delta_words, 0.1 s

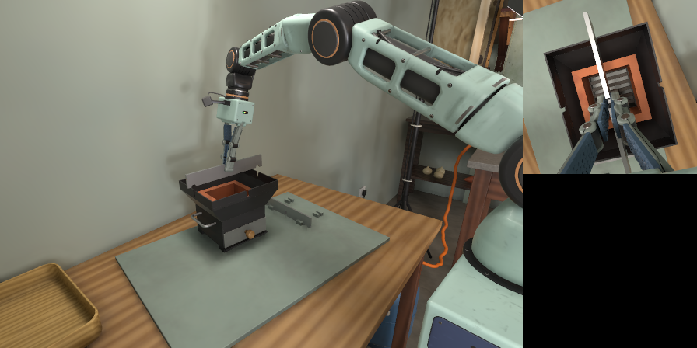R -101 292 841, -17 97 -15, -62 1 78, 6. Camera 528, -1 36 93, 100 2 0

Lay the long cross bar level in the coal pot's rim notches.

R right 3 down 6 near 1 tipleft 1 close 5
